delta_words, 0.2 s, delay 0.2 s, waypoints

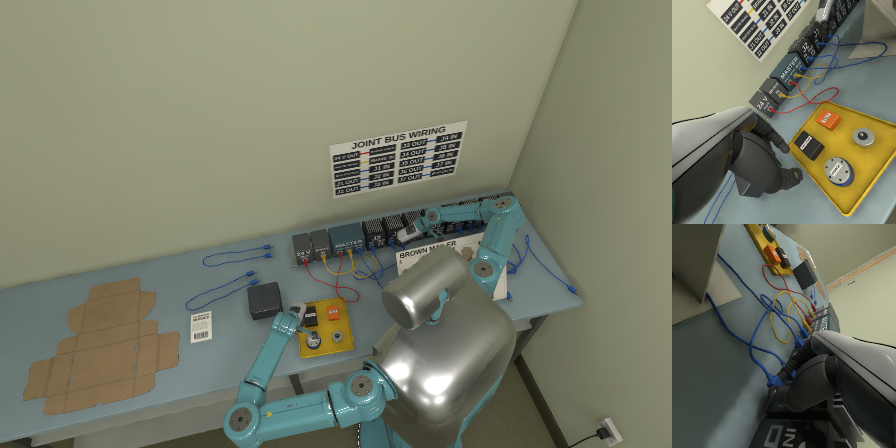R 210 1441 1052, -9 97 24, -97 -3 -24, 3, tips 16 34 124, 16 59 125, 6 45 63. L -183 1320 641, 0 100 0, -7 0 -100, 15, tips 15 -26 124, 15 -68 125, 6 -43 74. Base. Camera 1492, -4 78 63, 100 5 0

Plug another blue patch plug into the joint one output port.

R down 2 away 8 close 3t501517494i503484494m500500500 L up 1 away 1 cw 1 open 1t500501500i500501500m500500499 B500500500
